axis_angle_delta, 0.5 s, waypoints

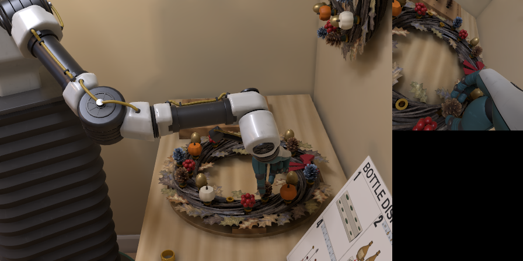R 416 -562 67, 0 0 -100, 77 64 0, 30, tips 15 24 124, 25 69 125, 6 70 126, -10 43 56, -22 42 51. Base. Camera -129 -1324 721, 39 79 -47, 88 -47 -6

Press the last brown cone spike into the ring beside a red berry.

position: 3.8 7.2 2.9; rotation: -0.67 0.60 -0.44 0.1; gripper: 3.9; thumb: 0.0 -0.5 0.0; index: -0.1 0.6 0.0; middle: 0.0 0.3 0.0; ring: 0.0 -0.2 0.8; little: 0.1 -0.3 0.5
base: 0.0 0.0 0.0
